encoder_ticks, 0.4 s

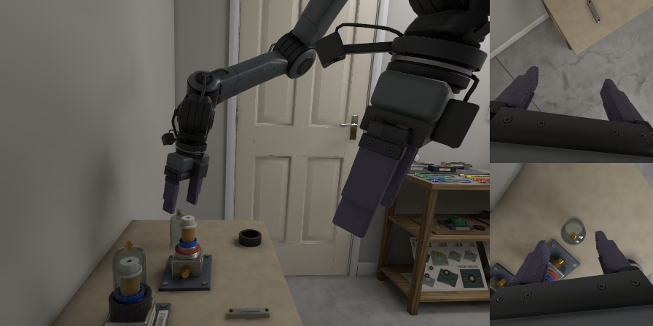R joints 20 37 -48 79 -49 -52 -56, 442 -284 116, 17 -10 -98, -56 -83 -1, 70. L joints -37 17 -35 134 36 -77 138, 202 116 253, 19 -17 -97, -67 -74 0, 94. Torso joints 664. Base. Camera 352 384 344, -9 -98 -19, -100 8 4
2279,2465,1506,2948,1491,1459,1409,70,1623,2243,1648,3568,2456,1176,3619,94,664,0,0,2048

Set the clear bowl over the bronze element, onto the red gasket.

2312,2561,1314,3004,1743,1570,1092,70,1623,2244,1648,3568,2456,1175,3619,94,664,0,0,2048
